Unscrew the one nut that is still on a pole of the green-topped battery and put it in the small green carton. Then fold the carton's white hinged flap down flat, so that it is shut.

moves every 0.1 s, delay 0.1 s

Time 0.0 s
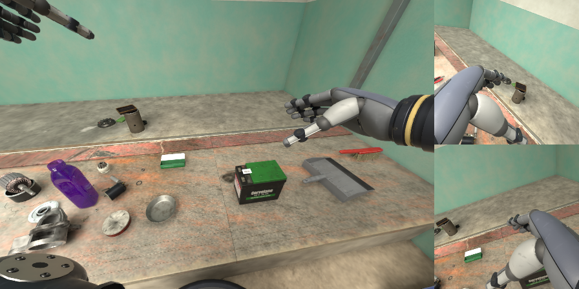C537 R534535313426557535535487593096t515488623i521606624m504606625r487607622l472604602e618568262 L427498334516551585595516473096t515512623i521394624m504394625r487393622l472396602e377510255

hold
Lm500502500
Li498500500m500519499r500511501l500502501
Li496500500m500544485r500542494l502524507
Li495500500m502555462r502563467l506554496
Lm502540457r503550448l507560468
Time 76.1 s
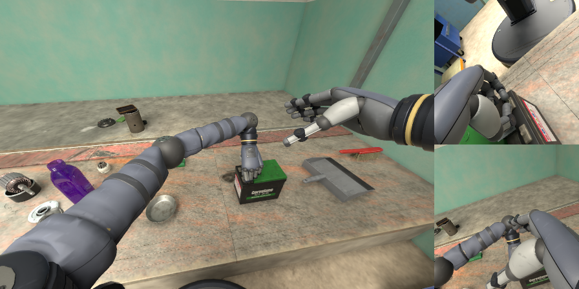C537 R534535313426557535534487593096t515488623i521606624m504606625r487607622l472604602e618568262 L525616345500600496495504600000t518464605i519443607m506457572r490460564l479461558e463569330

Li501505498m500500497r500500497
L500501501500496500500t501496499i501506498m500500497r500500497l500500498
L500501501500489500500t501495498m500500497r500500497l500499498
L499501502499480500500i501507497m500500497r500500497l500499498
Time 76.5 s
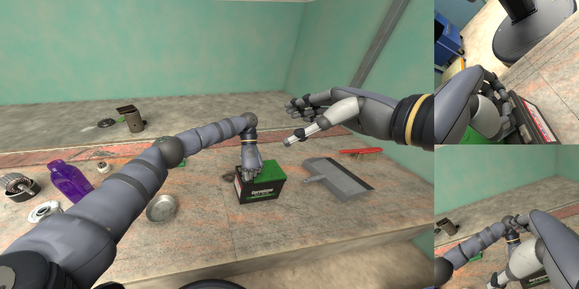C537 R534535313426557535534487593096t515488623i521606624m504606625r487607622l472604602e618568262 L525616345500600496490504599000t518464605i519443608m507457568r490460561l479461555e461569330

L499501502498471499500t500494497m500500497l500499498e468507503
L499501502498466499500m500500497r500499498l500499498
L498501502497464499500m500499498
L498501502497464499500m500499498r500499499l500499499
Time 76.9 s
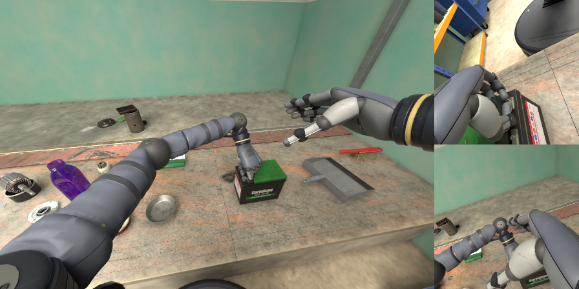C537 R534535313426557535534487593096t515488623i521606624m504606625r487607622l472604602e618568262 L525616346503600495449506586000t518463605i518443608m507457565r490459558l479459552e446573331

L498501501499464499500r499499499l500499499e458504496
L498501501500463499500
L498501501500463499500
L498501500499464499500m500499499r500499499
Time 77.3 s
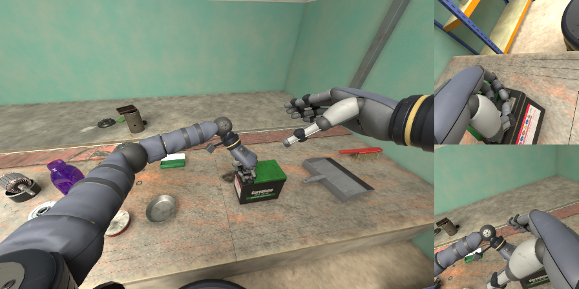C537 R534535313425557535534487593096t515488623i521606624m504606625r487607622l472604602e618568262 L525616346507600497412508546000t518463605i518443608m507456563r490458557l478458551e429574329

L498502500499464500500e471491494
L498502500500464501500
L498502500500464500500
L498502499500464500500
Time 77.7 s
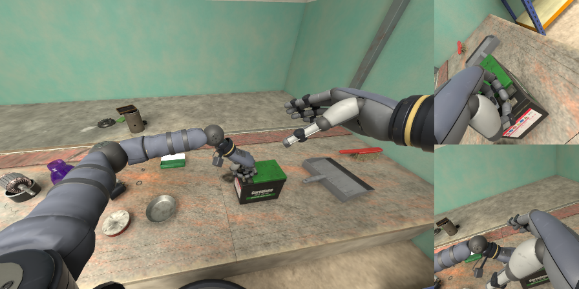C537 R534535313425557535534487593096t515488623i521606624m504606625r487607622l472604602e618568262 L525616346508600501401508493000t518463605i518443608m507455562r490458556l478458551e419570327

L499502499500464500500
L499502499500464500500
L499502499500464500500
L500502499500466500500
